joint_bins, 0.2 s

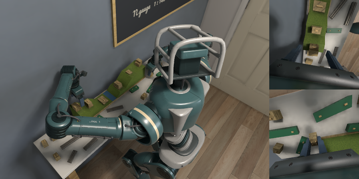R joints 94 74 -108 129 72 -71 56, 377 -292 55, 20 1 -98, -3 100 0, 23. L joints 117 51 -114 101 -74 84 -49, 463 259 177, 0 0 -100, -100 7 0, 84. Torso joints 328. Base. Camera -199 566 1034, 42 -51 -75, -74 -67 3

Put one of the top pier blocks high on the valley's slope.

151 128 136 133 152 109 127 0 128 147 125 122 122 132 99 195 127 128 128 128
